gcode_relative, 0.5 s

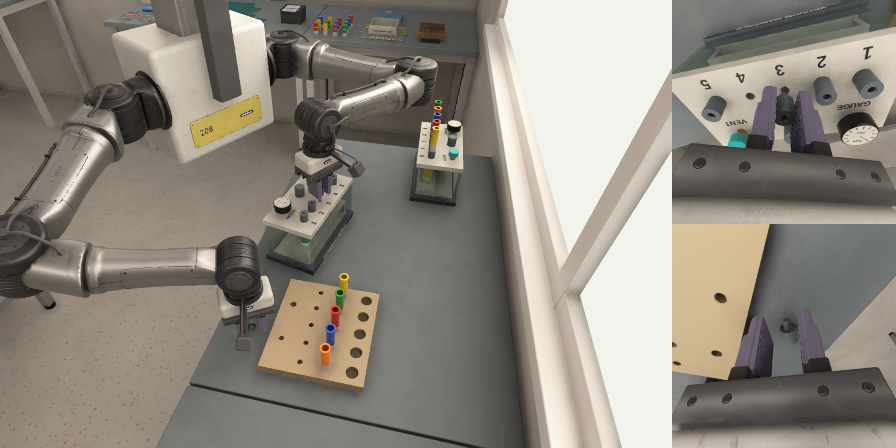R 488 -279 46, -1 0 -100, -47 -88 0, 27. L 387 20 159, 0 0 -100, -8 -100 0, 17. Base. Camera 928 -518 739, -50 55 -67, 74 68 1

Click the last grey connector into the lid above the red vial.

T1 G91 G1 X-0.4 Y-0.8 Z-12.9 A-0.2 B-0.3 C0.0 S26.9
T2 G91 G1 X0.0 Y-0.9 Z-4.1 A0.0 B0.0 C0.3 S0.0
